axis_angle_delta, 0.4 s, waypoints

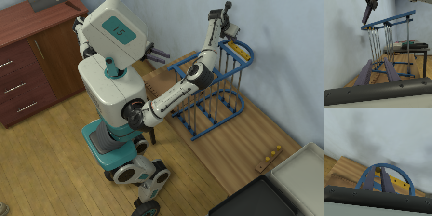R 660 -91 1147, 55 16 -82, 29 -96 0, 18. L 437 197 924, 43 -90 0, -90 -43 0, 40. Base. Camera -246 -1008 2189, 29 56 -78, 84 -54 -8

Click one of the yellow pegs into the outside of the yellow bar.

right position: 0.3 -0.1 -2.8; rotation: -0.40 0.91 0.14 2.6; gripper: 0.0
left position: 0.0 0.0 0.0; rotation: 0.09 0.99 0.06 0.1
base: 0.0 0.0 0.0
